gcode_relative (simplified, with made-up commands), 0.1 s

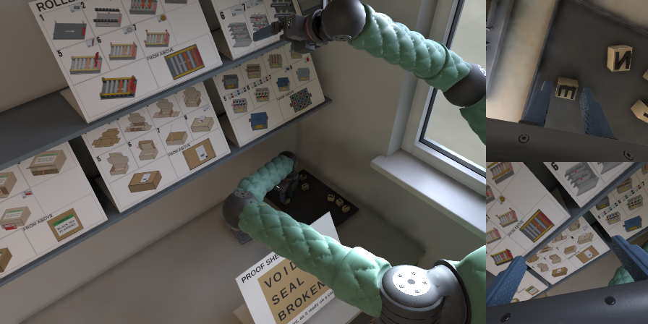R 590 440 945, 69 52 -51, 29 -84 -46, 110. L 907 333 38, 0 0 -100, 62 -78 0, 36. Base. Camera -372 644 1442, 74 -8 -67, -15 -99 -5

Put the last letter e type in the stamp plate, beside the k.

T2 G91 G1 X0.0 Y-0.3 Z-3.1
